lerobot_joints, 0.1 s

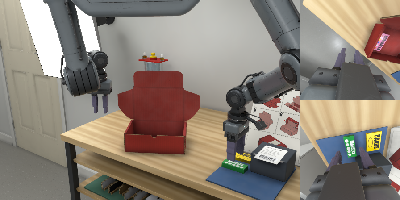R joints -35 25 -2 107 -43 -61 0, 180 -299 67, 0 0 -100, 83 -55 0, 58. L joints -5 -12 19 102 -74 -100 54, 355 219 162, 0 0 -100, 0 -100 0, 30. Torso joints 684. Base. Camera -851 -106 588, 95 10 -30, 9 -100 -2
{"right_j1.pos": -35.3, "right_j2.pos": 25.5, "right_j3.pos": -2.4, "right_j4.pos": 107.2, "right_j5.pos": -42.8, "right_j6.pos": -61.2, "right_j7.pos": 0.0, "right_grip.pos": 62, "left_j1.pos": -4.8, "left_j2.pos": -12.1, "left_j3.pos": 19.0, "left_j4.pos": 101.6, "left_j5.pos": -74.4, "left_j6.pos": -100.3, "left_j7.pos": 53.9, "left_grip.pos": 31, "t1.pos": 684.4, "forward.pos": 0.0, "left.pos": 0.0, "turn_left.pos": 0.0}

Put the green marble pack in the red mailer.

{"right_j1.pos": -34.8, "right_j2.pos": 25.9, "right_j3.pos": -3.6, "right_j4.pos": 105.8, "right_j5.pos": -41.0, "right_j6.pos": -60.5, "right_j7.pos": -0.8, "right_grip.pos": 62, "left_j1.pos": -4.7, "left_j2.pos": -12.2, "left_j3.pos": 19.0, "left_j4.pos": 101.6, "left_j5.pos": -74.4, "left_j6.pos": -100.4, "left_j7.pos": 53.9, "left_grip.pos": 31, "t1.pos": 684.3, "forward.pos": -0.1, "left.pos": 0.0, "turn_left.pos": 0.0}
